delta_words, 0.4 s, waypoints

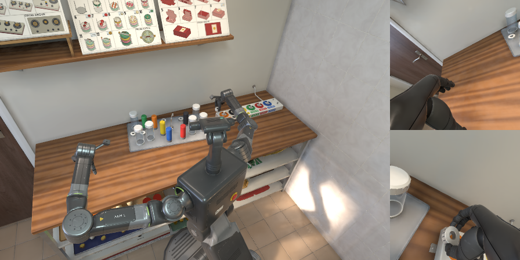R 228 1117 1476, 0 100 0, -17 0 98, 32, tips 15 23 124, 24 71 125, 7 70 125, -10 42 56, -22 42 51. L -487 955 758, 0 100 0, 70 0 -72, 96, tips 15 12 123, 21 -106 124, 4 -106 125, -13 -107 122, -28 -104 102. Base. Camera 2064, 3 68 74, 100 -4 0

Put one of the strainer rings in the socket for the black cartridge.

R right 12 down 9 away 3 ccw 1 close 15t501517496i499491498m500491497r500500500l501499500 L left 1 tipaway 0 B500500500
